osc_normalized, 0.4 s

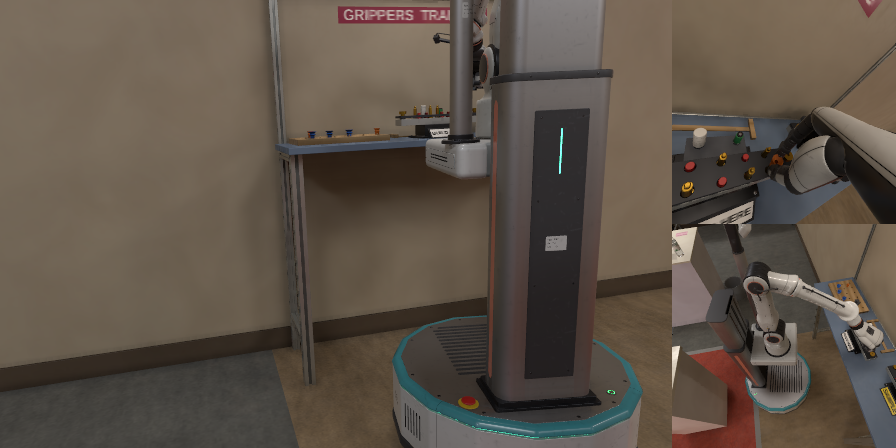R 567 -59 980, 12 3 -99, 87 -49 9, 0, tips 30 51 177, 30 85 181, 8 57 91, -14 54 84, -30 53 77. Base. Camera -1214 513 934, 98 -4 -21, -5 -100 -5

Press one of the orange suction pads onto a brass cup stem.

[0.001, 0.001, 0.017, 0.000, 0.000, 0.000, 1.00, -0.002, -0.057, 0.022, 0.000, 0.000, 0.000, 0.000, 0.000, 0.000, 0.000, 0.000, 0.000, 0.000, 0.000, 0.000, 0.000, 0.000, 0.000]
